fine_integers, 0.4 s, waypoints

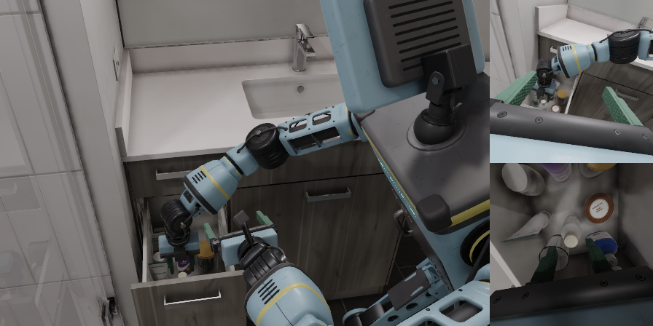R 606 -300 596, 1 0 -100, -100 -1 -1, 47. L 474 -98 952, 16 -95 -27, -99 -17 0, 110. Camera 570 644 1681, -13 -79 -60, -99 16 0
60583,-30009,59629,-22254,22073,-63,4747,47350,-9844,95186,15453,-13066,11786,11000

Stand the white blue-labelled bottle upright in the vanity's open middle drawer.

59947,-29370,70271,-22259,22077,-13,4747,47341,-9832,95183,15455,-13069,11786,11000
